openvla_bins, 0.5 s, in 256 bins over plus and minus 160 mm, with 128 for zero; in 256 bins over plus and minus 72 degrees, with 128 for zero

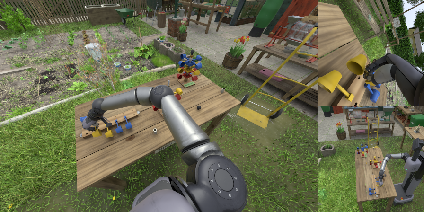R -366 126 606, -11 47 87, -88 36 -30, 1, tips 13 31 104, 20 45 105, 5 45 105, -9 36 47. Base. Head -33 50. Camera 643, 0 -64 -77

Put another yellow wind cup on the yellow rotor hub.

227 88 125 124 128 127 0 128 128 128 128 128 128 128 128 128 128 128 128 128 128 128 128 128
